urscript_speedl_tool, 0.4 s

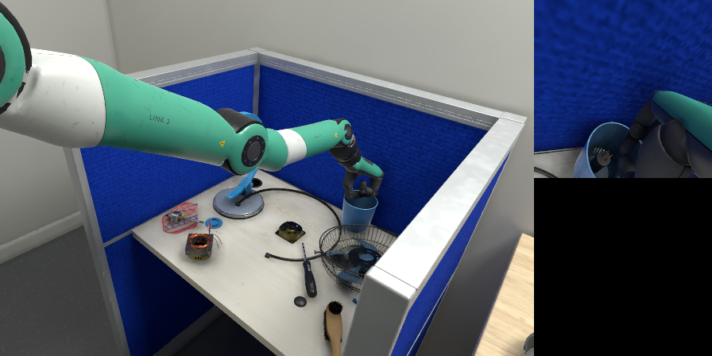R 316 629 906, 0 100 0, 98 0 22, 0, tips 24 49 133, 28 66 135, 9 55 81. Camera 751, 3 53 85, 100 -6 0

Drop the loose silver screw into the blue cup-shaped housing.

speedl(in_tool([0.001, 0.000, 0.004, 0.00, 0.00, 0.00]), a=5)
rq_move(255)
set_thumb([0.000, 0.000, 0.000])
set_index([0.000, 0.000, 0.000])
set_middle([0.000, 0.002, -0.003])
